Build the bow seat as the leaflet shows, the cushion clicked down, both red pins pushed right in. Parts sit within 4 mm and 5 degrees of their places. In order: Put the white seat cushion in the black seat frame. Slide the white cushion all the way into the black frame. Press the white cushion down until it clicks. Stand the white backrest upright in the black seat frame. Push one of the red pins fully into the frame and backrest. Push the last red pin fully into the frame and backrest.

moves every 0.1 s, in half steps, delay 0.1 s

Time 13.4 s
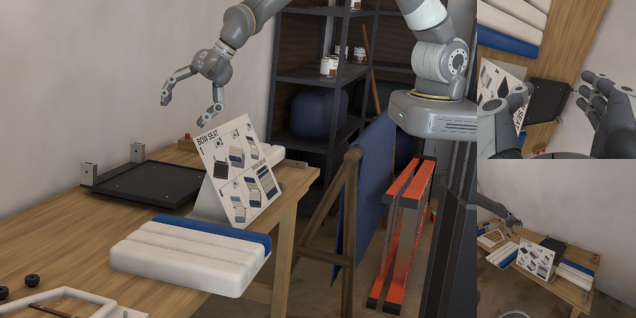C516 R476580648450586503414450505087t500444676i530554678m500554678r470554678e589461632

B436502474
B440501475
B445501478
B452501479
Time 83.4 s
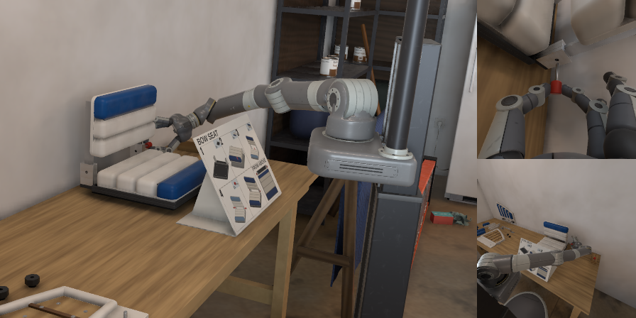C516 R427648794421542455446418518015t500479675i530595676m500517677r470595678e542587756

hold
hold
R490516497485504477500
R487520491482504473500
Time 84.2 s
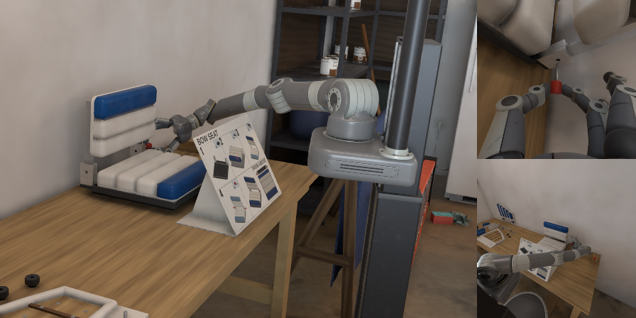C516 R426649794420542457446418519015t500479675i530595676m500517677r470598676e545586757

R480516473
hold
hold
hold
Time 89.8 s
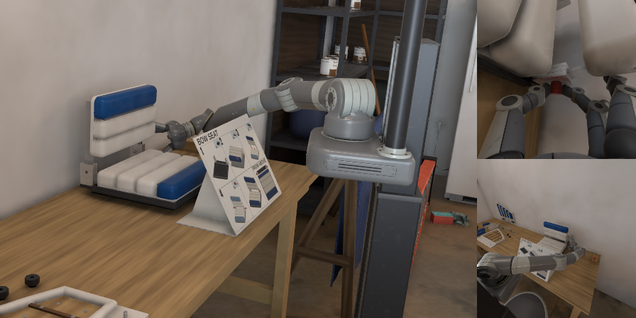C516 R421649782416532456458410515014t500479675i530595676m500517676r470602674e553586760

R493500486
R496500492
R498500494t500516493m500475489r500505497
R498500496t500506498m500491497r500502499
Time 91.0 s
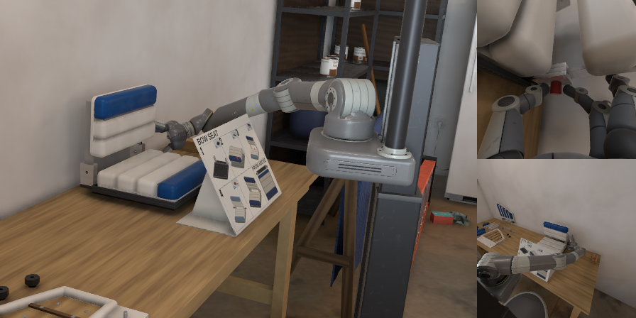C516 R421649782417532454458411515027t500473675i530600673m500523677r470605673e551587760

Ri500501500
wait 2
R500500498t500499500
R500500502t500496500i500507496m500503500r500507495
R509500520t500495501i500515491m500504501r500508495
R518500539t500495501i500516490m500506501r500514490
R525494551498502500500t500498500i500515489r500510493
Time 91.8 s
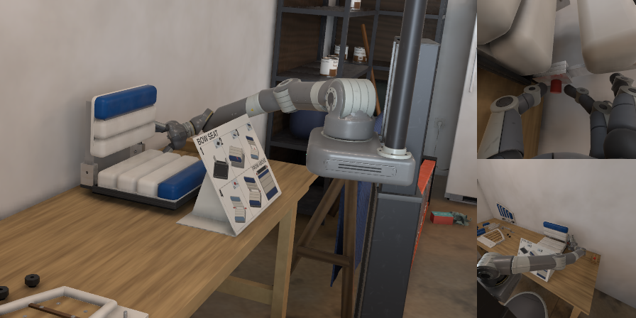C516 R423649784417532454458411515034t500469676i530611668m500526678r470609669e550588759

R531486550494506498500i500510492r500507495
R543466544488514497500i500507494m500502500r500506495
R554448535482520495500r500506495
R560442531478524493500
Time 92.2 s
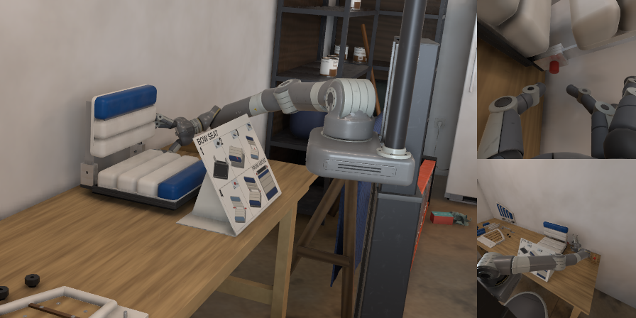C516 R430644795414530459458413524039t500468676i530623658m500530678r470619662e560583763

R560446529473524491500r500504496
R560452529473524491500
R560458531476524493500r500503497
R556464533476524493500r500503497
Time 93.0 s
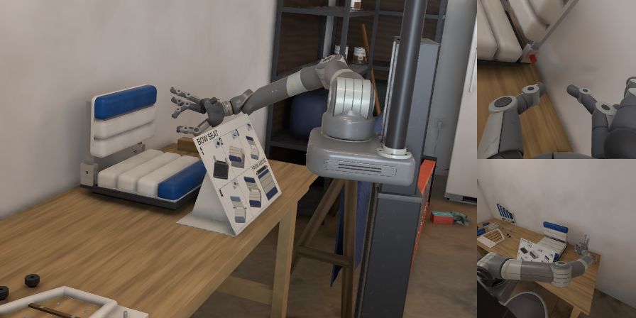C516 R455627810406529482467436569040t500468676i530624657m500531678r470620661e590563766

R539500544473524491500
R535504548475524491500
R533510550475524491500r500503497
R529514554475526491500
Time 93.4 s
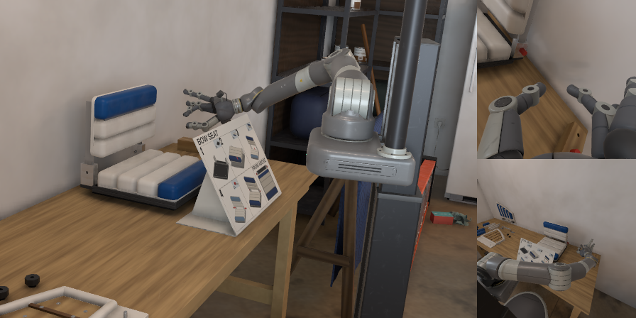C516 R463627820406533494478453586040t500468676i530624657m500531678r470619662e593558766

R525520557475526491500r500503497
R521524559475526491500r500503497
R517526561475526489500r500503497
R516528563475526489500
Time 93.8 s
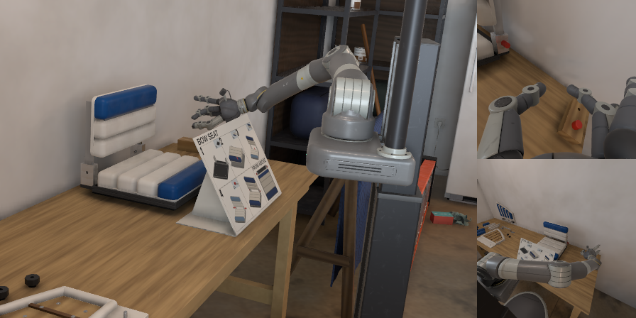C516 R468631832408538504491470595040t500468676i530624657m500531678r470617664e591557766

R514532565475526489500r500505496
R514536567475526489500r500506495
R510536566477524491500
R507530556482520493500r500505496
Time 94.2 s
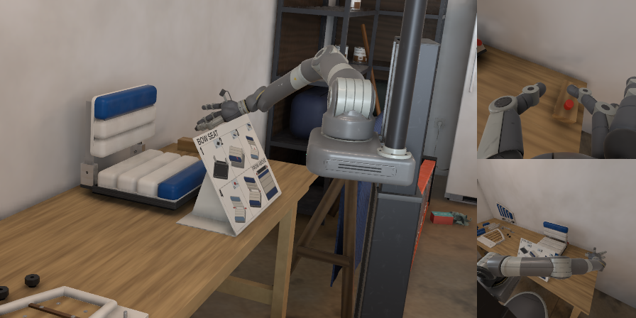C516 R472639848413548513511492599040t500468676i530624657m500531678r470618663e578560766

R504524542488516493500r500505496
R503512524494510494500r500505496
Rr500504496
hold
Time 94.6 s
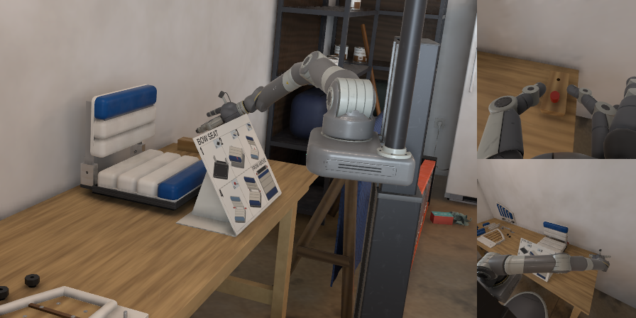C516 R473644856417553517520500598040t500468676i530624657m500531678r470623659e572564766

Rr500503497
R500502500r500503497
R498512498
R496522496500502500500
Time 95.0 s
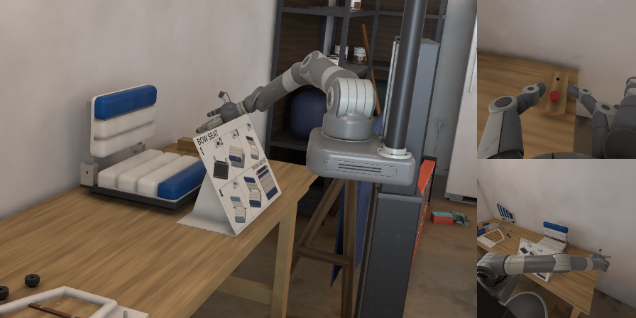C516 R473644856417553517520500598040t500468676i530624657m500531678r470621660e572564766

R496526498
R498526500r500503497
R500528500
R500526498
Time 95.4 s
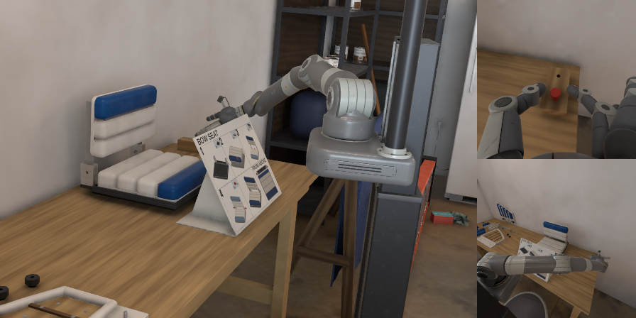C516 R473650856417553518521500598040t500468676i530624657m500531678r470620661e571569766

R498516498r500503497
hold
R500498500r500503497
Rt500503500m500497500r500506494
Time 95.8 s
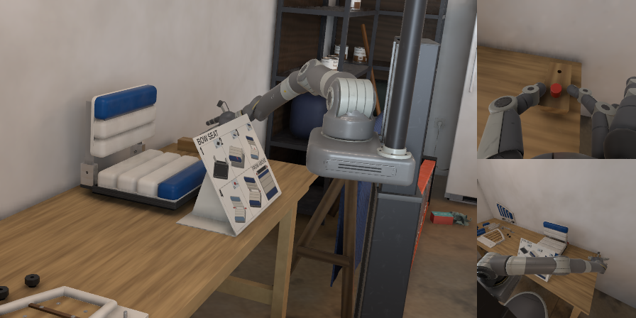C516 R472653856417553518521500598040t500468676i530624657m500531678r470618663e571570766

Rt500511500m500488500r500507494
Rt500501500m500498500
Rt500505499i500497503m500493498r500503497
R500500500t500505500i500501499m500495500r500503497
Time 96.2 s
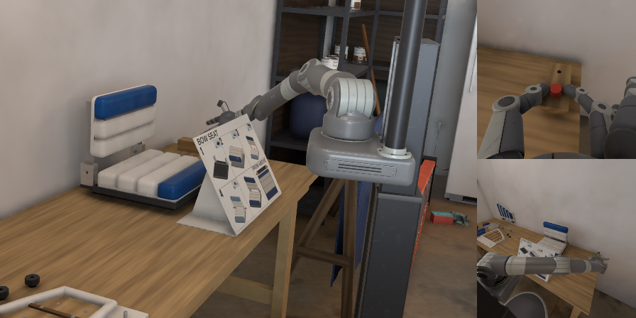C516 R472653856417553518521500598029t500473676i530624657m500525678r470623659e571570766

Rt500504500i500501499m500496500
Rt500504501m500497501
Rt500501500i500502498m500498500
Rt500505499i500500499m500492498r500501499
Rt500508497i500496503m500487495r500497503
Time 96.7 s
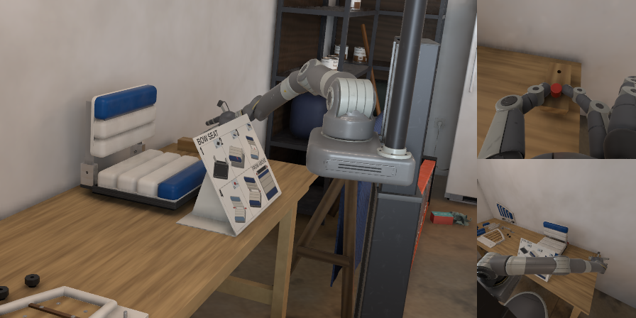C516 R472653856417553518521500598020t500477676i530622660m500520678r470621660e571570766

R500498500t500509497i500493506m500486495r500493506
R500488500t500510497i500494505m500486495r500492506
R500476500i500495503r500492506
R500468500i500496503r500494504
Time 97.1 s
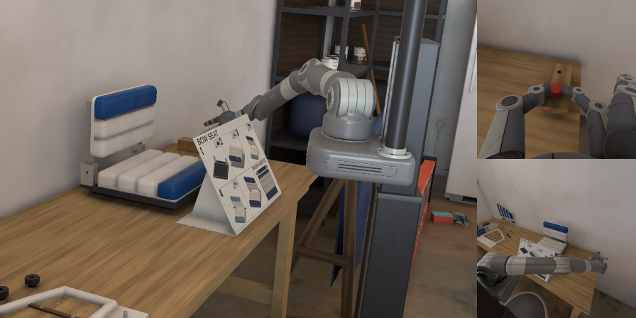C516 R472651856417553518521500598016t500478675i530613667m500518678r470614666e571568766

R500468498t500508497i500498502m500487495r500494504
R500466500
R500464500t500507498m500488496r500495503
R500462500i500498501m500489496
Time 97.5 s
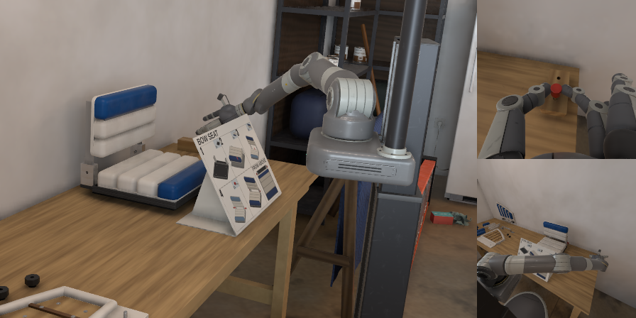C516 R472644856417553518521500598016t500479676i530608670m500518678r470607671e572562766

R502464500i500496502r500497502
R502476500i500496502r500497501
R500492498t500506498i500495502m500490497
Ri500495503r500498501
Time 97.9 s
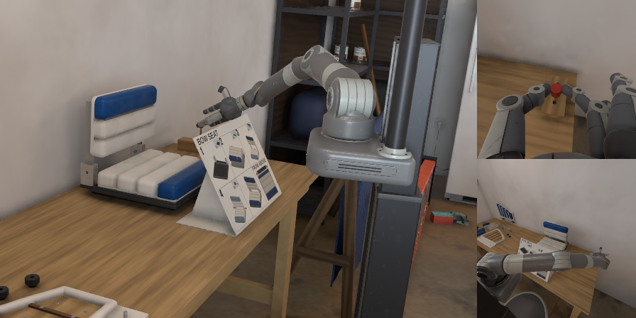C516 R473638856417553518521500598017t500478676i530604672m500518678r470602673e573558765

Ri500495503m500491497r500496502
R500496498t500507498i500496502m500489496
R493482488506500496500t500514495i500501499m500478491r500500499
R484464473513500489500t500522490i500502499m500467483r500500499
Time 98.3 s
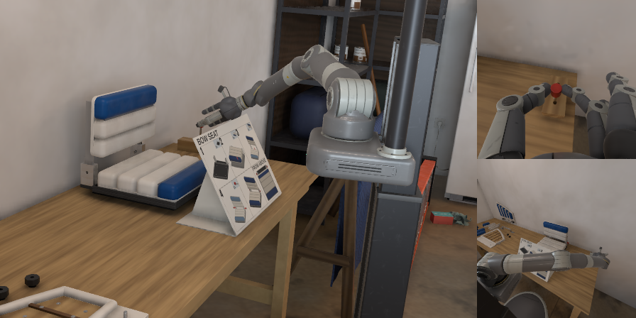C516 R472638855417553518521500598017t500478676i530599675m500518678r470599675e573558765

R475448449521500483500t500522490i500499500m500466482r500499500
R472440429525498481500t500523490m500466482r500497502
R475442417523498479500r500497502
R479450409521498479500i500497501r500497501
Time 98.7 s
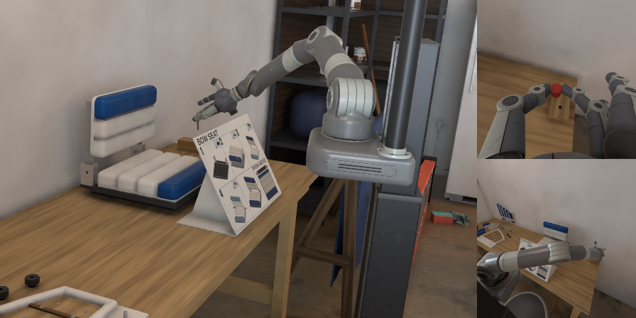C516 R467626843424559527519481596015t500480675i530597675m500517678r470598675e576533758

R479458403521498481500
R480464401519498483500
R484468401517496485500
R484472399517496485500
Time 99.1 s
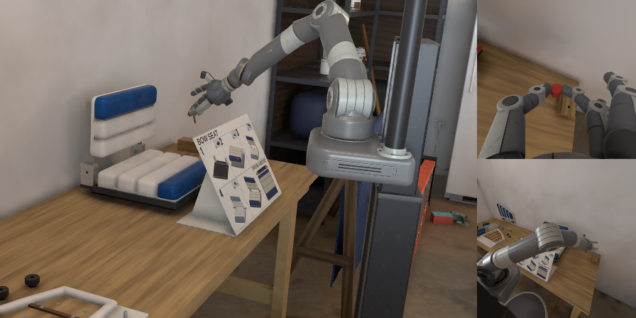C516 R463617823432564536515464592015t500480675i530595676m500517678r470595676e576515748

R484474399517496485500
R482476397515496485500
R484480397515498485500
R484482397515498485500
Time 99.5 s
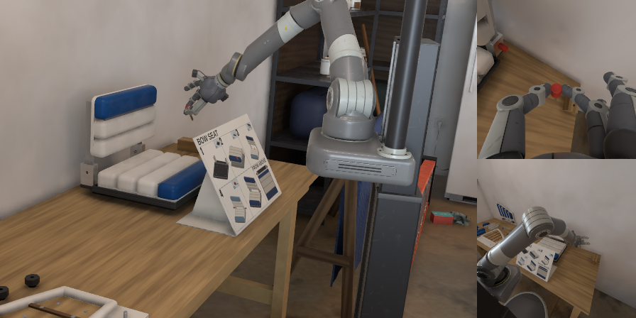C516 R460611800438565543508450587015t500480675i530595676m500517678r470595676e571501736

R484484397513496487500
R484486397513496487500
R484488397513496487500
R482490395513496487500
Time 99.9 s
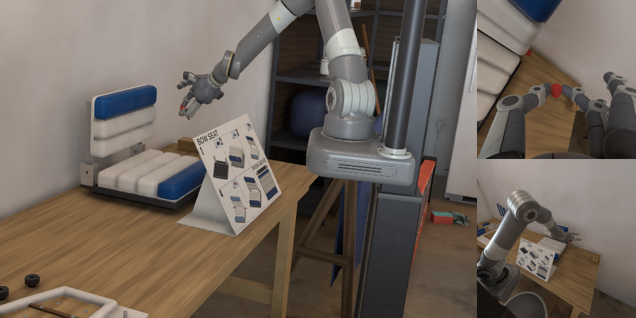C516 R457608778443566549501441580015t500480675i530595676m500517678r470595676e562491719

R482492395515496487500e462474434
R482492395515496487500e467482442
R480494395513496487500e467486448
R480496395513496489500e465492452
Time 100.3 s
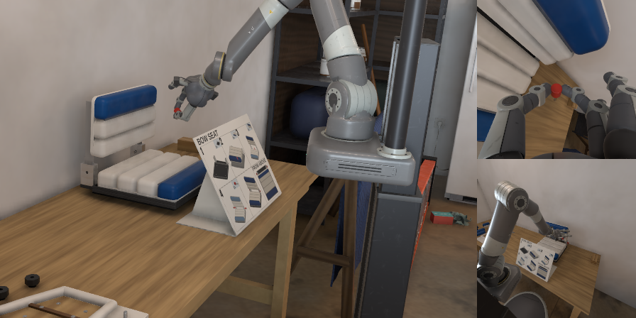C516 R454606755447565555493432573015t500480675i530595676m500517678r470595676e554487706

R478498397513496489500e464498460
R478500397513496489500e462504466
R476504397513496487500
R476506397513496489500
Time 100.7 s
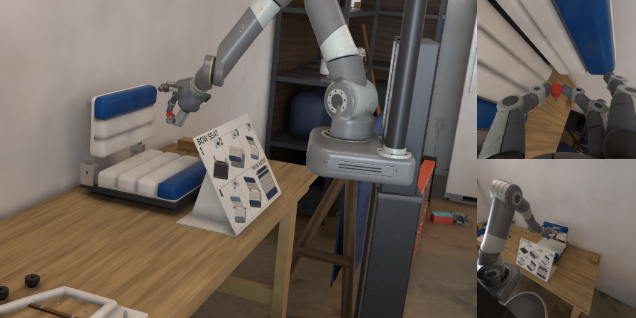C516 R450606732450563560485426565015t500480675i530595676m500517678r470595676e546487698

R472506397513494489500
R470508400513494489500e442522473
R468512400513494489500e436530474
R466514402514494491500e434534468
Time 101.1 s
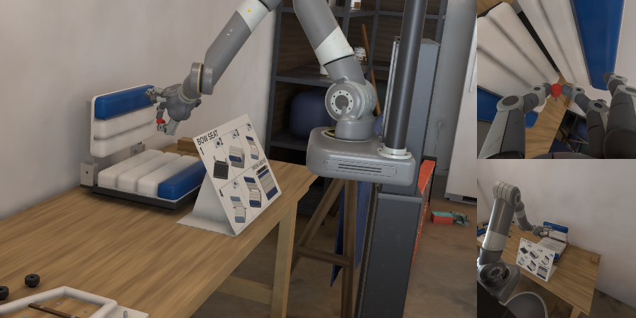C516 R444607710453560564476421556015t500480675i530595676m500517678r470595676e533492691

R463518404514494491500e432540462
R459520406516494491500e430548458
R453526411515494489500e427554454
R449532415514492491500e429560450
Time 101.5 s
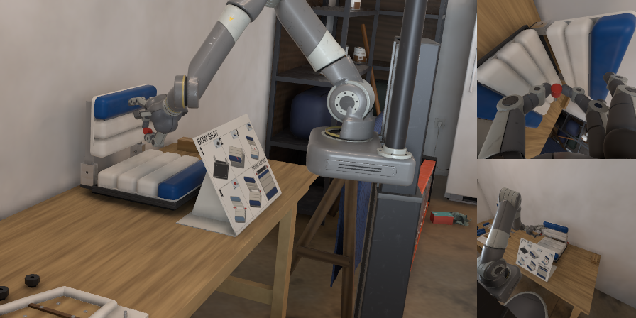C516 R435611689454556569467417546015t500480675i530595676m500517678r470595676e518502682

R441538421514492491500e431568450
R436542431516492491500e433576452
R429550446514492493500e437582455
R422554460514492495500e442590461
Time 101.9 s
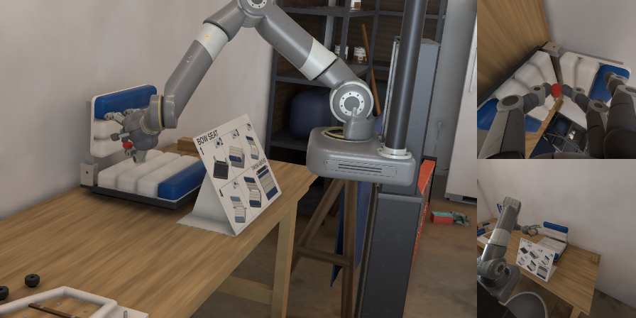C516 R422620673455552573459416535015t500480675i530595676m500517678r470595676e503519671

R419558481512492495500
R418562497510492495500
R419562517510492497500
R419560529508492498500
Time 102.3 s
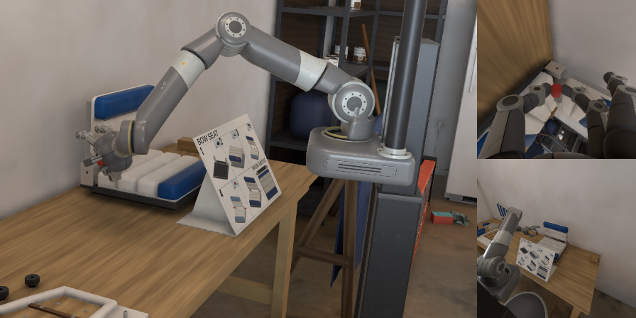C516 R404633669454547575454415525015t500480675i530595676m500517678r470595676e493539665

R422558538506494498500
R426554544504494500500
R438544540502494502500
R454532533502496502500
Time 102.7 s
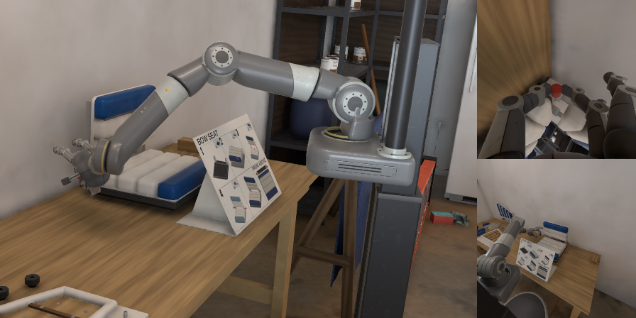C516 R388646677453544576451415519015t500480675i530595676m500517678r470595676e488558665

R475516519
R490504509
hold
R500498504500498500500
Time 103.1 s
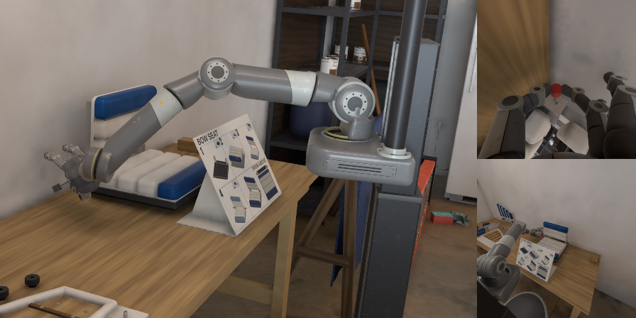C516 R383649680452544576451415518015t500480675i530595676m500517678r470595676e488562665

R498498502
hold
R500498502
R503500512e501496514
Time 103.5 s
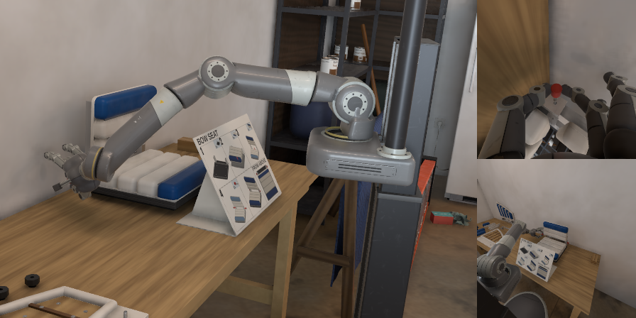C516 R383649680452544576451415518015t500480675i530595676m500517678r470595676e488561665

R505498522e501490522
R507498524e501488520
R507498518
R505500512
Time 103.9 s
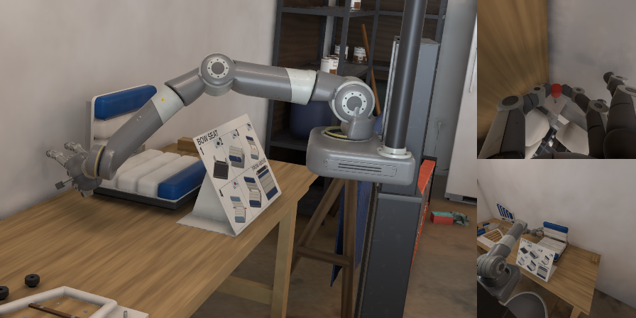C516 R384648684452544576451415518015t500480675i530595676m500517678r470595676e488559669

R503500510
R505500512
R505500512
R502500508
